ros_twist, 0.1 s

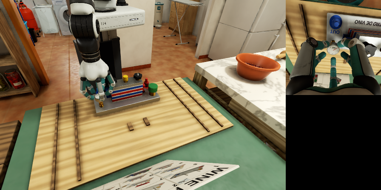R 442 -227 110, 0 0 -100, 89 45 0, 46, tips 0 -31 146, 29 -9 146, 19 25 146, -18 25 146, -29 -10 146. Base. Camera 914 -370 481, -61 48 -63, 60 80 3

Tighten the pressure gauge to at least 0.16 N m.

twist: {linear: {x: 0.001, y: -0.002, z: 0.011}, angular: {x: 0.12, y: 0.02, z: 0.00}}
gripper: {position: 0.032}
thumb: {thumb_x: 0.000, thumb_y: 0.037, thumb_z: 0.000}
index: {index_x: -0.036, index_y: 0.011, index_z: 0.000}
middle: {middle_x: -0.021, middle_y: -0.031, middle_z: 0.000}
ring: {ring_x: 0.021, ring_y: -0.031, ring_z: 0.000}
little: {little_x: 0.035, little_y: 0.013, little_z: 0.000}
cmd_vel: {linear: {x: 0.000, y: 0.000}, angular: {z: 0.00}}
